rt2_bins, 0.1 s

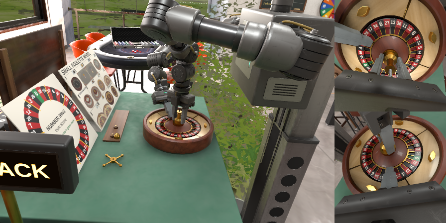R 379 -97 59, -38 64 -67, 87 50 -1, 0. L 345 -30 79, 0 1 -100, -78 63 0, 36. Base. Camera 387 861 557, 1 -89 -45, -100 -4 6

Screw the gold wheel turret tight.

0 128 128 128 128 128 128 255 128 128 128 128 128 128 254 128 128 128
